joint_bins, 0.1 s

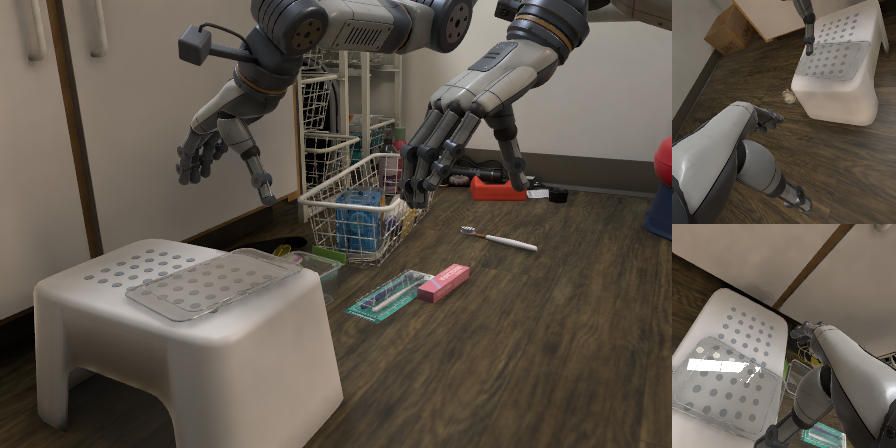R joints 36 -6 -36 61 -21 -94 90, 521 -79 285, 2 0 -100, 54 -84 1, 96, tips 14 -28 114, 21 122 114, 4 122 115, -13 123 111, -29 119 91. L joints -10 29 -40 137 -12 -85 48, 301 98 317, 0 0 -100, -100 0 0, 96, tips 15 12 123, 21 -106 124, 4 -106 125, -13 -107 122, -28 -104 102. Torso joints 85. Camera 566 594 463, -25 -92 -32, -96 27 -3

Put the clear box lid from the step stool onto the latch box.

128 128 128 128 128 128 128 255 128 128 128 128 128 128 128 128 128 128 128 128 128 128 128 128 128 128 128 128 128 128 255 128 128 128 128 128 128 128 128 128 128 128 128 128 128 128 121
